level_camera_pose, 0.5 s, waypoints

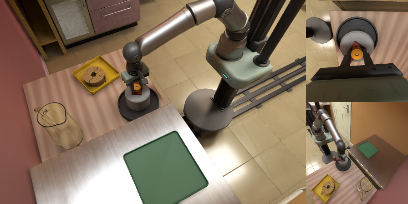R -79 786 583, -1 100 2, -83 0 -56, 35. Base. Camera 944, 0 84 54, 100 0 0
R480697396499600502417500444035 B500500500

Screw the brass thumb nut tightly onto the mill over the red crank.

R481697395499600500402499518000
